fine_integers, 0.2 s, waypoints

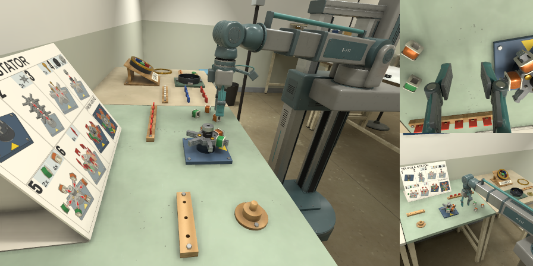R 225 -621 940, 1 0 -100, 99 -13 1, 40. Camera 885 -799 1204, -87 16 -47, 14 99 7
22451,-62102,93971,23574,20675,109,4027

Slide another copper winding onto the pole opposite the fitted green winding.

16372,-61017,92563,27513,15183,-18,4029
